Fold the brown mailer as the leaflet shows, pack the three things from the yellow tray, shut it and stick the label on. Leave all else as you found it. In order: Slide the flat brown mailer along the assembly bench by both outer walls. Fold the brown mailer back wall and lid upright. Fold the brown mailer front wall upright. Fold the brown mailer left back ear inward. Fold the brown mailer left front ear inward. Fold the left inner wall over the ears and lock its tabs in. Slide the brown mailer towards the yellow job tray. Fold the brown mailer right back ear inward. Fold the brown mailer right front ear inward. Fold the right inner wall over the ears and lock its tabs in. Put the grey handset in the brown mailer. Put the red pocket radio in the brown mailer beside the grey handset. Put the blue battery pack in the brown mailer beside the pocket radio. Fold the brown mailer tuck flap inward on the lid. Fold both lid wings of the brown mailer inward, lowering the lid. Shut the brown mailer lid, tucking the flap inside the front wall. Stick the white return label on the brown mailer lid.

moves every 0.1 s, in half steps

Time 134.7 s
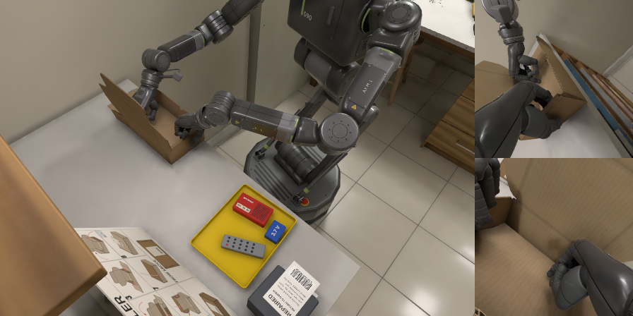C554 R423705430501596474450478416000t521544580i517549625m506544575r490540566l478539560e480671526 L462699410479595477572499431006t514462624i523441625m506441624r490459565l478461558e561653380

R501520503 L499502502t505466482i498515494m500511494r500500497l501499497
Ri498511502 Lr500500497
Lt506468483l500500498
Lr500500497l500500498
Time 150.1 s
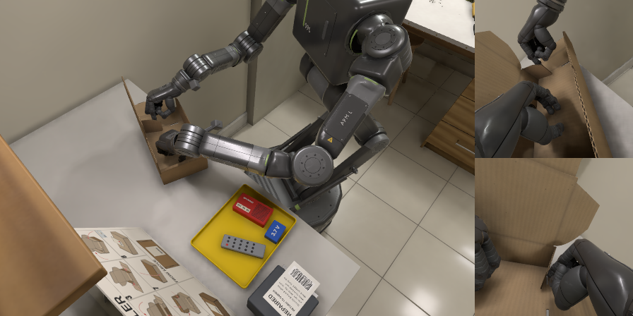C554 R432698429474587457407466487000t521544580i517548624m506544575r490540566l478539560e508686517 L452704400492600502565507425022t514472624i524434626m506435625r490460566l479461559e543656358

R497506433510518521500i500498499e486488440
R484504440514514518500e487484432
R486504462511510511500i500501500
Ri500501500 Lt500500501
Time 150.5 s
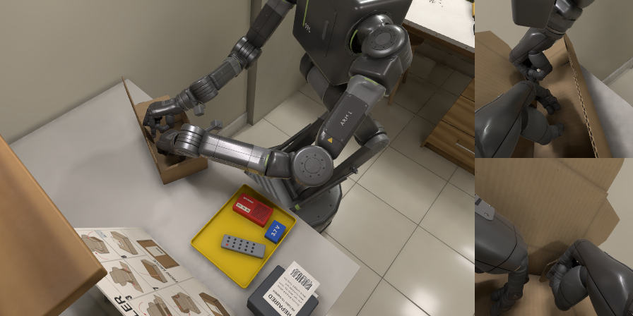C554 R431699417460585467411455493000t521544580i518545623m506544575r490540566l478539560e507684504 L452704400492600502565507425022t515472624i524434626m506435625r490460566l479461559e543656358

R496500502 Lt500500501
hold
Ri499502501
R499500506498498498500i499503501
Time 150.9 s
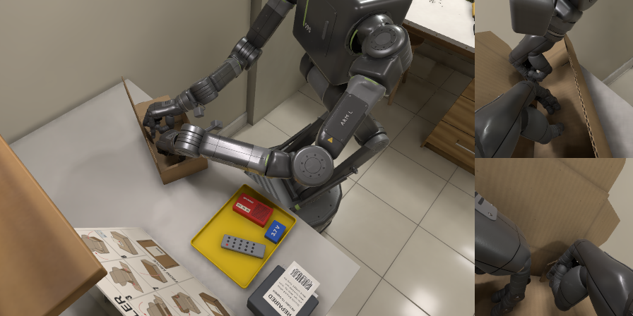C554 R430699417459585468411455493000t521544580i518544623m506544575r490540566l478539560e507684504 L452703400492600502565507425022t515472625i524434626m506435625r490460566l479461559e543656357

R505498531491492491500i499504501
R510496559486486482500i499504501
R499494580489480475500i499504501 Lt500501501
R485492581495476473500i499503501
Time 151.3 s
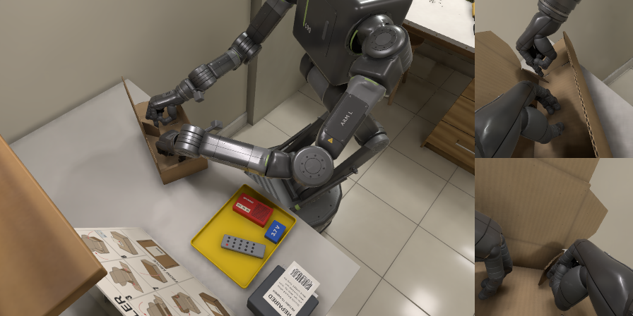C554 R432698426471586459408464488000t521544580i518546624m506544575r490540566l478539560e506685517 L452703400492600502565507425022t515471625i524434626m506435625r490460566l479461559e543656357

R483488569502470482500i500502501 Lt500502500
R491484549507464493500
R500484538510462501500
R503482530508462505500
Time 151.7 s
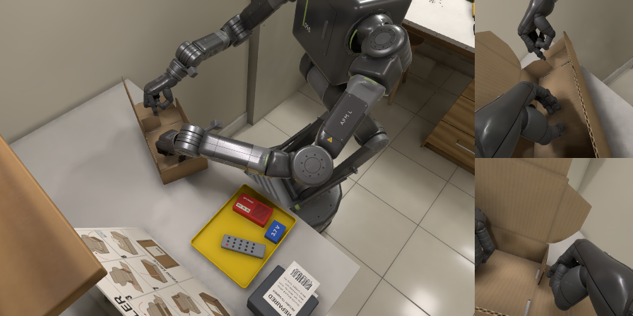C554 R431695438487590458411471465000t521544580i518548625m506544575r490540566l478539560e498677534 L451704400492600502565507425023t515472624i524434626m506435625r490460566l479461559e543656358

R507484527507460507500
R505482527507460507500
R507484527508460505500
R507482529508460505500 Lt501500501
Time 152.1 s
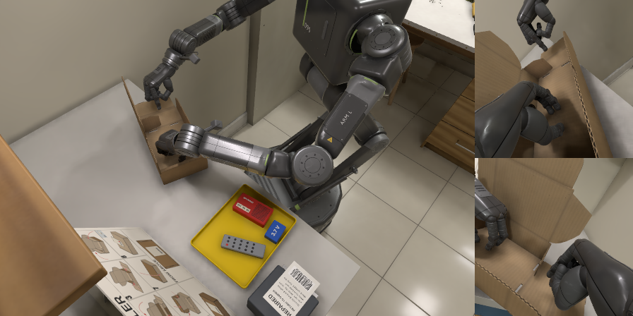C554 R433692444494592460426469440000t521544580i518548625m506544575r490540566l478539560e492667545 L451704400492600502565507425023t515472624i524434626m506435625r490460566l479461559e543656358

R507482527507460507500
R507482527507460507500
R507484527510460505500
R508484523508464505500
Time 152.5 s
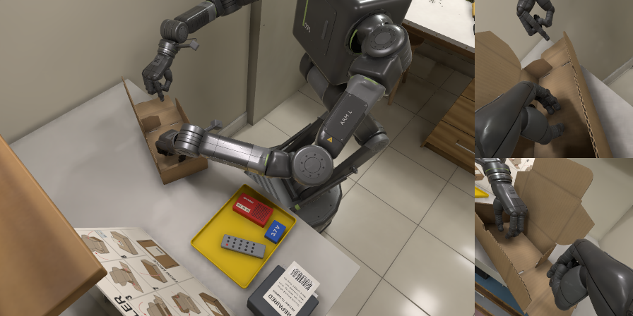C554 R435689450500594465447471420000t521544580i518548625m506544575r490540566l478539560e488658552 L451703400492600502565507425023t515472625i524434626m506435625r490460566l479461559e543656357

R505490513504476504500
R502496504
Lt501500500
hold
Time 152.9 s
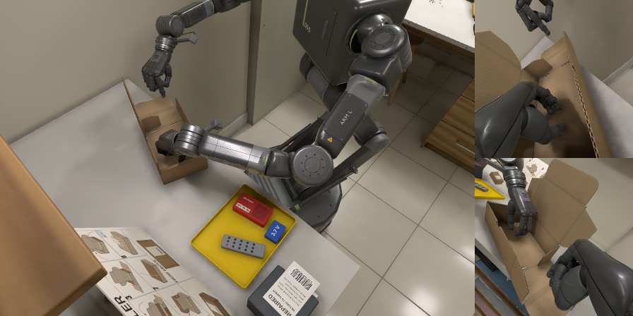C554 R436687452502594467457471415000t521544580i518548625m506544575r490540566l478539560e487656553 L451704400492600502565507425023t515472624i524434626m506435625r490460566l479461559e543656357

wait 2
R500502498
R500504498502500498500
Lt501499501
R498500498500500500500
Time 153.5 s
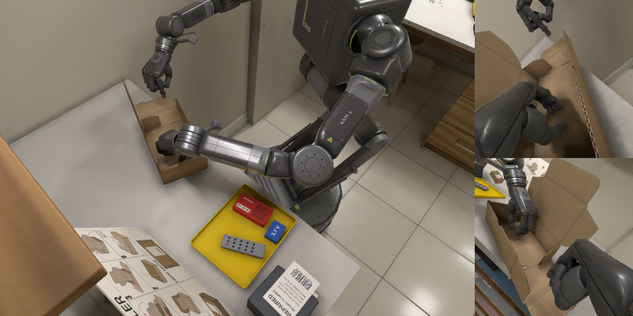C554 R436688452503595467456472415000t521544580i518548625m506544575r490540566l478539560e487656553 L451704400492600502565507425023t515472624i524434626m506435625r490460566l479461559e543656358

hold
hold
R524500521502490502500
R550502540504480502500
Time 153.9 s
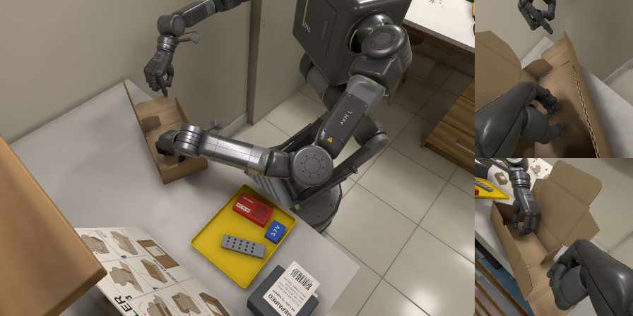C554 R439688455503595468461472412000t521544580i518548625m506544575r490540566l478539560e488656554 L451703400492600502565507425022t516472625i524434626m506435625r490460566l479461559e543656357

R562516537504484502500
R557530514
R528536485500496498500
R492532463500496496500 Lt501499500
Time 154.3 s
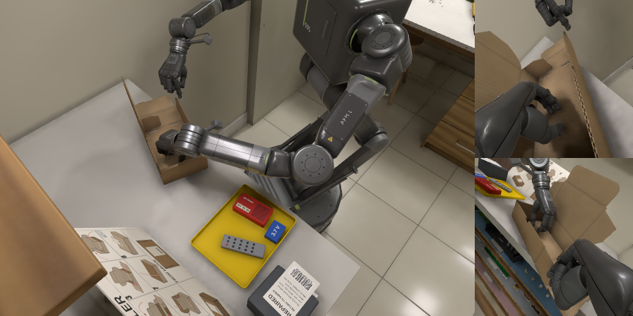C554 R448693457504595469466472410000t521544580i518548625m506544575r490540566l478539560e492657560 L452703400492600502565506425023t515472625i524434626m506435625r490460566l479461559e543656357

R459522451499494492500
R447512446499490488500
R452506439501484486500
R469504430506480485500 Lt501500500
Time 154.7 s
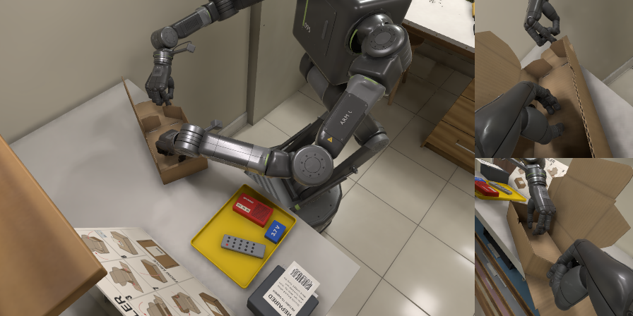C554 R439696445515594470472475407000t521544580i518547624m506544575r490540566l478539560e485659545 L452703400492600502565506425023t515472625i524434626m506435625r490460566l479461559e543656357

R492504427510478483500i499502501
R510506427514476485500
R527508437517474488500 Lt501499500
R540508448519474490500
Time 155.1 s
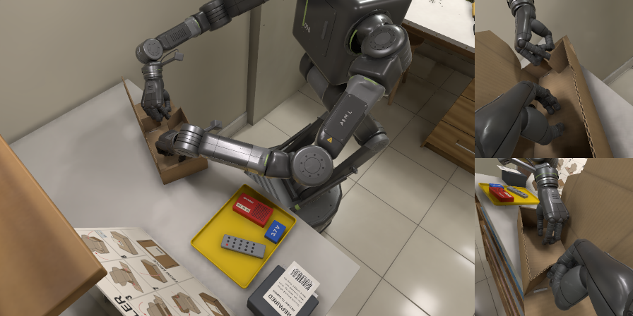C554 R443697431530594484488488402000t521544580i517547624m506544575r490540566l478539560e479657524 L451704400493600502565506425023t515472624i524434626m506435625r490460566l479461559e543656357

R550510463519476492500i499503501
R553512475515480494500
R536508488508488497500
Lt500500501
